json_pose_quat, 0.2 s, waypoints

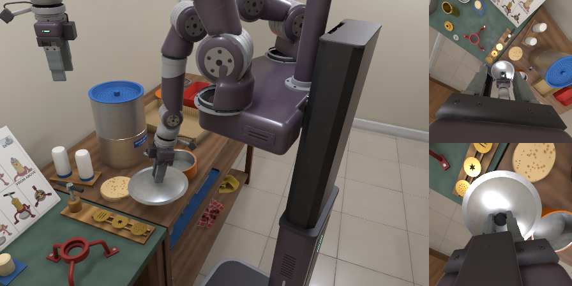R 321 139 889, 15 18 -97, 78 -62 0, 27. L 446 311 1272, 0 0 -100, 61 -79 0, 56. Base. Camera -269 782 1579, 43 -72 -54, -85 -53 3
{"right": {"position": [0.321, 0.139, 0.889], "rotation": [0.049, -0.894, -0.432, -0.107], "gripper": 0.027}, "left": {"position": [0.446, 0.311, 1.272], "rotation": [0.002, 0.946, 0.325, 0.000], "gripper": 0.056}, "base": [0.000, 0.000, 0.000]}

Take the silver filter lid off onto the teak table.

{"right": {"position": [0.320, 0.139, 0.840], "rotation": [0.050, -0.894, -0.432, -0.108], "gripper": 0.021}}
